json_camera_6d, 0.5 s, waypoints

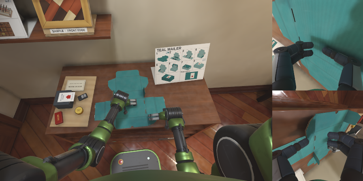R 116 186 927, -62 25 74, -77 -7 -63, 44, tips 0 -30 127, 12 31 131, -12 31 131. L -26 108 1026, 54 20 82, -83 29 48, 20, tips 0 20 130, 12 -18 130, -12 -18 130. Base. Camera 960, 0 -50 -87
{"right": {"position": [0.116, 0.186, 0.927], "rotation": [0.108, 0.967, -0.233, -0.774, -0.065, -0.630], "gripper": 0.044, "thumb": [0.000, -0.030, 0.127], "index": [0.012, 0.031, 0.131], "middle": [-0.012, 0.031, 0.131]}, "left": {"position": [-0.026, 0.108, 1.026], "rotation": [0.141, 0.935, -0.325, -0.829, 0.291, 0.477], "gripper": 0.020, "thumb": [0.000, 0.020, 0.130], "index": [0.012, -0.018, 0.130], "middle": [-0.012, -0.018, 0.130]}, "base": [0.000, 0.000, 0.000]}

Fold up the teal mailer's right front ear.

{"right": {"position": [0.041, 0.183, 0.906], "rotation": [0.108, 0.967, -0.232, -0.765, -0.068, -0.640], "gripper": 0.045, "thumb": [0.000, -0.031, 0.131], "index": [0.012, 0.031, 0.131], "middle": [-0.012, 0.031, 0.131]}, "left": {"position": [-0.025, 0.113, 1.031], "rotation": [0.143, 0.933, -0.331, -0.822, 0.298, 0.484], "gripper": 0.031, "thumb": [0.000, 0.029, 0.135], "index": [0.012, -0.018, 0.130], "middle": [-0.012, -0.018, 0.130]}, "base": [0.000, 0.000, 0.000]}
